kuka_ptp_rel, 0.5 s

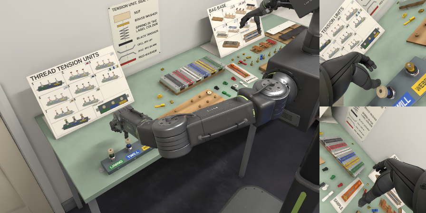R joints 34 91 -20 126 -103 71 -142, 442 -358 291, 0 0 -100, 100 0 0, 81, tips 13 -10 103, 18 89 104, 3 90 105, -11 90 102, -24 88 86. L joints 90 72 -116 88 94 -28 -4, 541 410 86, 0 0 -100, -95 31 0, 29, tips 12 -19 104, 20 -61 106, 6 -61 105, -9 -34 55, -18 -32 50. Torso joints 778. Base. Camera -157 873 933, 54 -53 -65, -72 -69 -4

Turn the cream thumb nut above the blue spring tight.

R: PTP_REL {A1 0.09, A2 -0.50, A3 0.14, A4 -0.06, A5 -0.24, A6 0.52, A7 -0.02}
L: PTP_REL {A1 0.07, A2 4.41, A3 0.00, A4 2.41, A5 -3.77, A6 -0.37, A7 3.78}
L: GRIP(30.5)
SET_base({forward 0.0, left 0.1, turn_left -0.05})
